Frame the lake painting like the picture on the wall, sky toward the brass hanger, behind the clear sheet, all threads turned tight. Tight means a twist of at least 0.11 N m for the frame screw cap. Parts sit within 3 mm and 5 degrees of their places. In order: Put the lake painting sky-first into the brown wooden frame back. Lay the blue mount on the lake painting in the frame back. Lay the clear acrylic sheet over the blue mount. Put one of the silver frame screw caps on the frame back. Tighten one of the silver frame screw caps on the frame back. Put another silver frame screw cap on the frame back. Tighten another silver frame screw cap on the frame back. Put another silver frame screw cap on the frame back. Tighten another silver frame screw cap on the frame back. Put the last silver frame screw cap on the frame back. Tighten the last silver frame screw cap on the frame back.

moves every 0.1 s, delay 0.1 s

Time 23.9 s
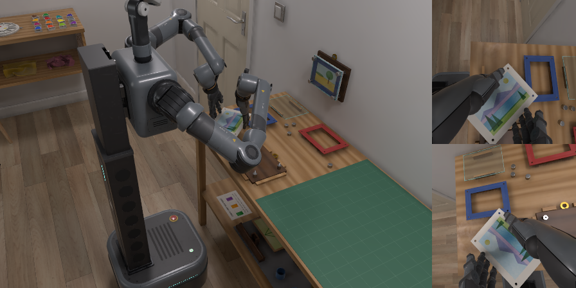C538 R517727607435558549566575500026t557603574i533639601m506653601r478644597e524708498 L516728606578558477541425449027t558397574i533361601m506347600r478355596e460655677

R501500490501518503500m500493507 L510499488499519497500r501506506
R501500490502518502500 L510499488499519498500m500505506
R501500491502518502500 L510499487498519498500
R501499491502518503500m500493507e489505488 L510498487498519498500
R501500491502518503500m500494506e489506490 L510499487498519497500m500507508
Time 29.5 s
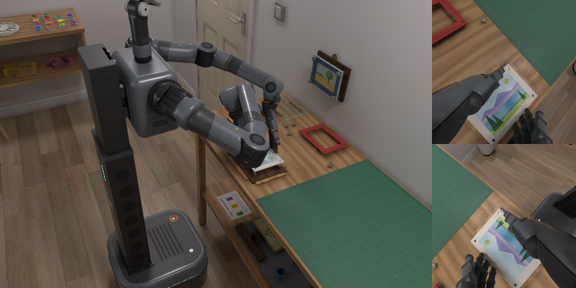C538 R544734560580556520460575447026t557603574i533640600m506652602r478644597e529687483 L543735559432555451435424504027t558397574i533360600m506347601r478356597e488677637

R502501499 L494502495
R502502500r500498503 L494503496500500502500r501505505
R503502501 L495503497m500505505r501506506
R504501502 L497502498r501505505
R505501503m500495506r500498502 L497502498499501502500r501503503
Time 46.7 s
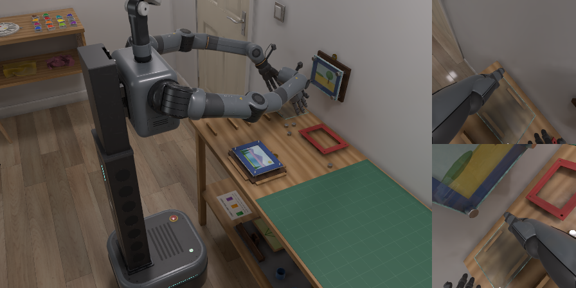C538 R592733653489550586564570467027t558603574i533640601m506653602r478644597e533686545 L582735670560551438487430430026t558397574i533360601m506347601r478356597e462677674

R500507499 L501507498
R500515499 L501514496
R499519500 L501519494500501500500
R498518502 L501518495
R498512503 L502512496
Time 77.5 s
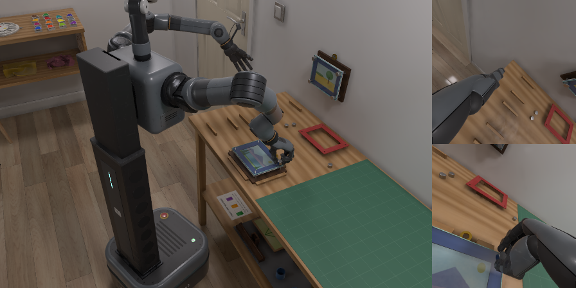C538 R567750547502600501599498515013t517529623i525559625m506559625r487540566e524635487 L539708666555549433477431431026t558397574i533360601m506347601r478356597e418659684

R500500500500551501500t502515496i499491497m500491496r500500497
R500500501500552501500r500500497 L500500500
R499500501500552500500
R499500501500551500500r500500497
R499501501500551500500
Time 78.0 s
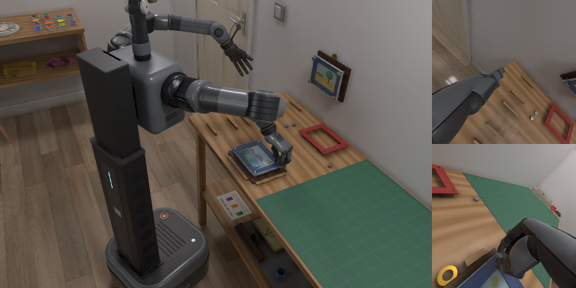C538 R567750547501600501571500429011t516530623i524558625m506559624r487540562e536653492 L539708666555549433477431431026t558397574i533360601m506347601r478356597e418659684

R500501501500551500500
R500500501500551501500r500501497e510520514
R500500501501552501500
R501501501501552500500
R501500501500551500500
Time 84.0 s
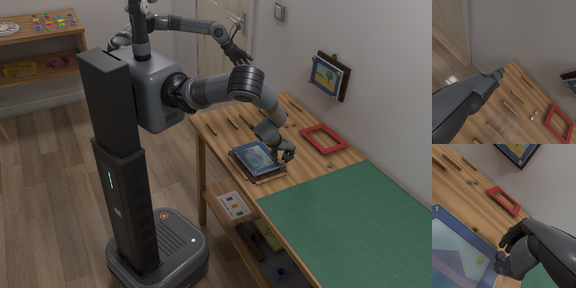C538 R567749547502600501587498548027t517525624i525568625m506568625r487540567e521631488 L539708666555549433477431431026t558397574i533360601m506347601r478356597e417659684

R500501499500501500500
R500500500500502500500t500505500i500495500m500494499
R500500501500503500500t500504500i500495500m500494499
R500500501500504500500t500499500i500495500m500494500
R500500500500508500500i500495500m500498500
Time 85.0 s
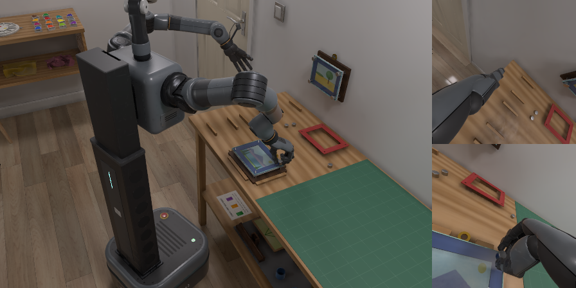C538 R567750547501600501600499507012t516531624i525560625m506559624r487540565e524635488 L538708666555549433477431431026t558397574i533360601m506347601r478356597e417659684

R501500501500551500500t502515496i499493498r500500497
R501500501500552500500m500493497r500500497
R501500501500551500500t503515495i499493497r500500497
R501500500499551500500r500500497e521533517
R501501500499552500500
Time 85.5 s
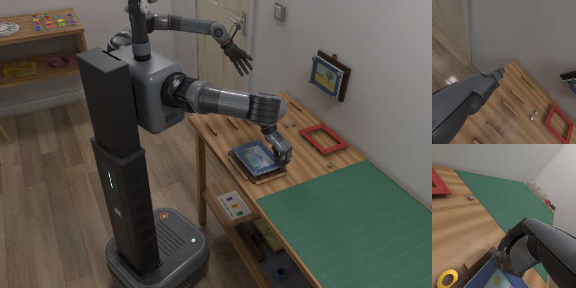C538 R567750547501600502564501423011t516532623i525560624m506559624r487540560e536654491 L539708666555549433477431431026t558397574i533360601m506347601r478356597e417659684

R501501501500552500500r500501498
R501500501500551500500
R501500500500551500500
R501500500500552500500t502514496i499492498r500501499
R501500500501552500500
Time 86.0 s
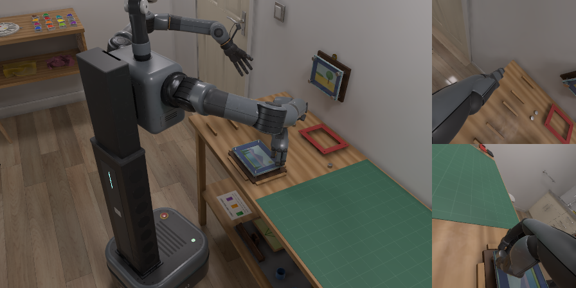C538 R567750547501600501473501404011t517532623i525561624m506559624r487541558e542667499 L539708666555549433477431431026t558397574i533360601m506347601r478356597e417659684

R500500500501551500500
R500500500500551500500
R500500500500551500500
R500500499501551500500
R500500499501551500500
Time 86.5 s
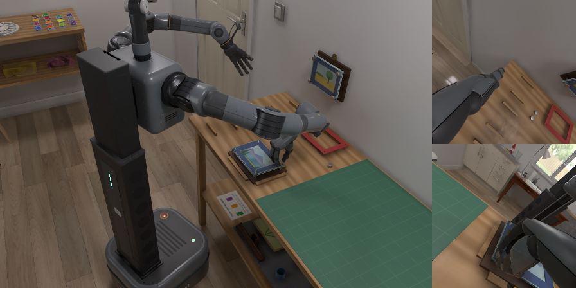C538 R567750547501600500405501468011t517532623i525561625m506559624r487542557e541670497 L539708666555549433477431431026t558397574i533360601m506347601r478356597e417659684

R500500499501551500500
R500500500501551500500
R500500500500551500500
R500500500500551500500
R500499501501551500500
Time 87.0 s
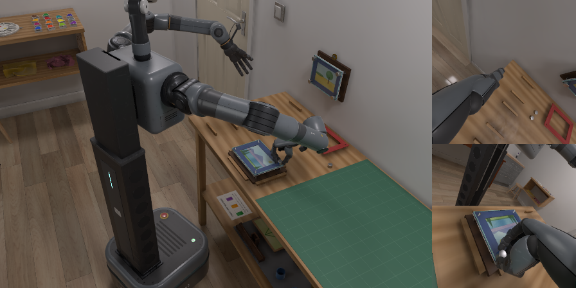C538 R567750547501600500419501559011t517532623i525561625m506559624r487542557e534660488 L539708666555549433477431431026t558397574i533360601m506347601r478356597e417659684

R500499501501551499500
R500500502501550499500e485453508
R501500501501548499500
R501499501501546499500
R500500500500532500500
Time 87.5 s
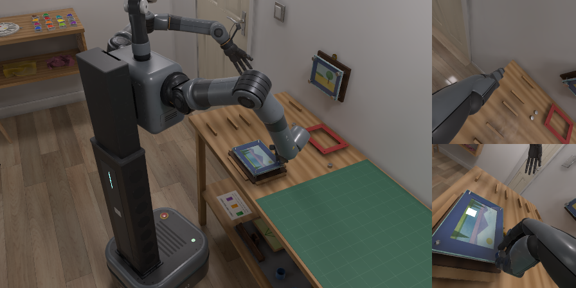C538 R567750547501600501499499600011t517532623i525561625m506558624r487542557e526636489 L538708666555549433477431431026t558397574i533360601m506347601r478356597e418659684

R500500500500513500500
hold
hold
R500499499t500513496r500501499 L500500499
R501498499500498500500t500506499i500497499m500498499
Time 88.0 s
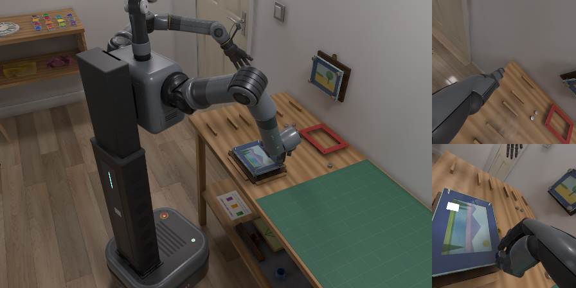C538 R567750547501600500519499598011t517532623i525561625m506558624r487542557e523632488 L538708666555549433477431431026t558397574i533360601m506347601r478356597e417659684

R501498500500492500500t500499500i500501500m500500499r500499500
R501499500500483500500m500501500r500499501
R501499501501467500500t500498500i500501500m500502500
R500499501500453500500t500498500i500502500m500503501
R499500500499447500500t500497500i500504500m500504500 L500500501
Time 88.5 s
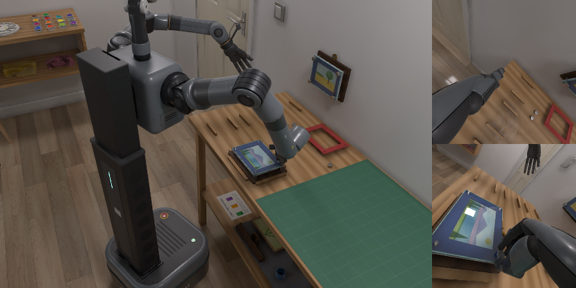C538 R567749547502600501482499598016t517529624i525563625m506560624r487542557e526635490 L538708666555549433477431431026t558397574i533360601m506347601r478356597e418659684

R499501499499446500500t500495499i501505499m500507500r500499504
R500501498499446501500i500504500m500506500r500499505e516558496
R501501498499446500500t500499500r500499505
R501500500499445500500r500499505
R500500501498445500500m500501500r500500504
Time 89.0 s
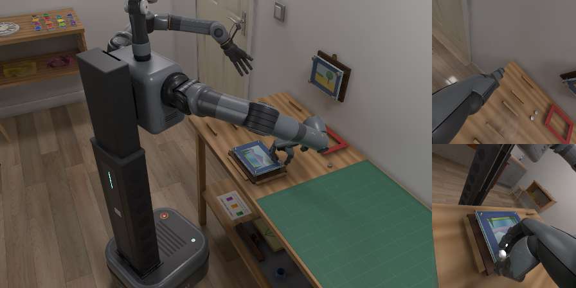C538 R567750546502600502408501538027t517524623i525568625m506567624r487541562e534660488 L539708666555549433477431431026t558397574i533360601m506347601r478356597e417659684

R499500502498446500500r500500503
R499499501499446500500r500500502
R500499501499445500500
R499500501499445500500
R499499502499445500500
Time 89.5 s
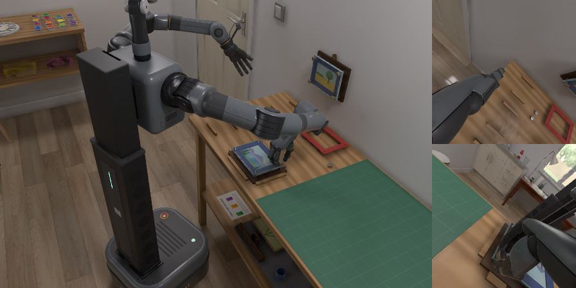C538 R567750547502600501419502442027t517525624i525568625m506568624r487540567e541671497 L538708666555549433477431431026t558397574i533360601m506347601r478356597e417659684

R499499501499445500500
R500499501500446500500
R499500500500447500500
R499500500499446499500
R499499500500446499500
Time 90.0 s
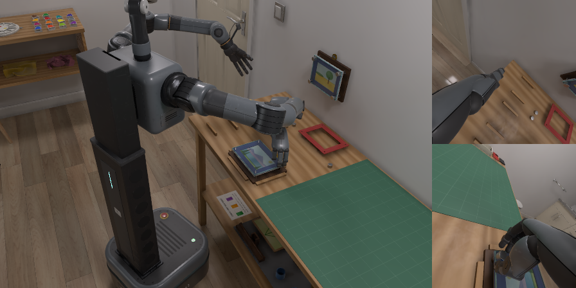C538 R567750547501600501507501400027t517525624i525568625m506568624r487540567e542666497 L538708666555549433477431431026t558397574i533360601m506347601r478356597e417659684

R499499500500447500500
R499499500499447500500
R500500500499446500500
R500500499500446500500
R499500499500447500500
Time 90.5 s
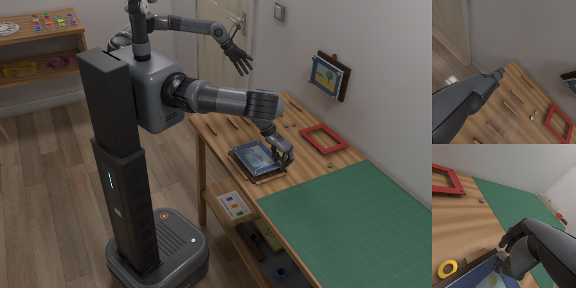C538 R567750547501600500589499454027t517525624i525568625m506568624r487540567e534650490 L538708666555549433477431431026t558397574i533360601m506347601r478356597e417659684

R499499500500447500500
R500499500501447500500
R501499499501450500500
R501500498500469500500
hold
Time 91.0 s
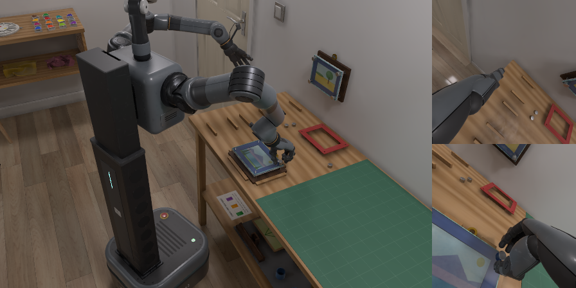C538 R567749547502600500589498546027t517525624i525568625m506568624r487540567e522631489 L538708666555549433477431431026t558397574i533360601m506347601r478356597e417659684

hold
hold
Rt500503500i500496500m500498500
R500501500t500505500i499494500m500495500
Rt500505500i499494500
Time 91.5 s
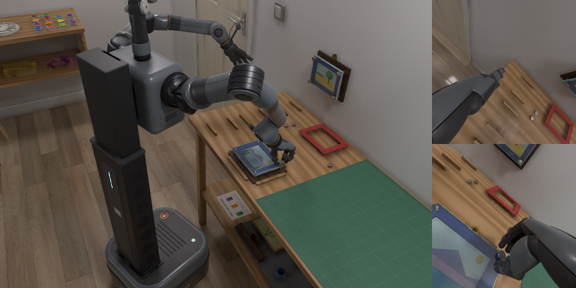C538 R567750547502600500588498548024t517527624i525567625m506567624r487540567e521630489 L538708666555549433477431431026t558397574i533360601m506347601r478356597e417659684

R500500500500502501500t500505500i499493500m500495500
R500500500500503500500t500500499i499493500m500495500
R501500500500505500500i500497499m500495500 L500500500
R500500500500508500500i500499499m500495500
R500500499500513500500m500495500
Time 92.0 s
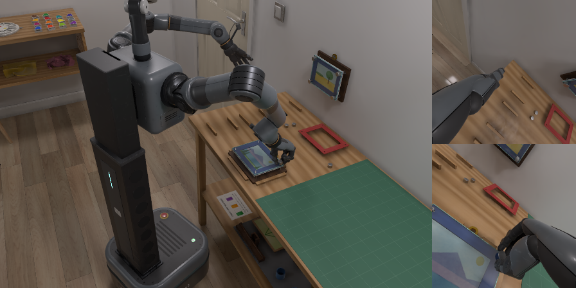C538 R567750547501600500590499543015t517528623i525560625m506559625r487540567e522631489 L538708666555549433477431431026t558397574i533360601m506347601r478356597e417659684

R500500500501521500500i500497499m500500499
R500500500500530500500t501506499i499494498m500498498r500500499
R499500501500541500500t501512497i499492497m500496497r500500497
R499500501500550500500t502516496i499491497m500494497
R500500501500553500500t502514496r500500497
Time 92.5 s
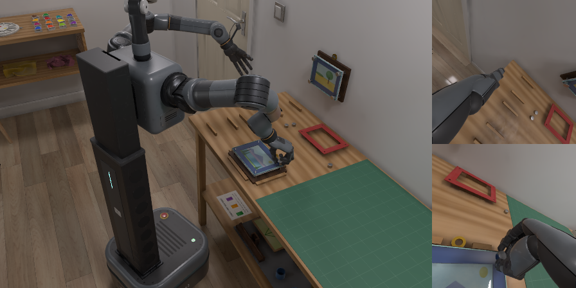C538 R567750547501600501599499488012t516530623i525559624m506558624r487540565e526638488 L538708666555549433477431431026t558397574i533360601m506347601r478356597e417659684

R500500501500553501500r500500497
R500500501500554501500m500494498r500500497e523540513
R500500501500554500500r500500497
R500500501499554500500r500500497
R500500501500554501500
